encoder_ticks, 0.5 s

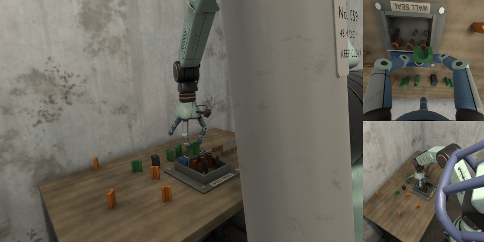R joints 19 28 100 3 46 -85, 460 -166 133, -2 0 -100, 44 90 -1, 97, tips 0 -32 147, 24 14 147, -96 56 128. Torso joints 275. Base. Camera -123 319 397, 77 -59 -24, -62 -78 -6
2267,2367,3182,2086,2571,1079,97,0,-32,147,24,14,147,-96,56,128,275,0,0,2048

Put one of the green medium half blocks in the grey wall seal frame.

2257,2373,3199,2059,2534,1108,82,0,-26,146,20,7,145,-97,56,126,275,0,0,2048
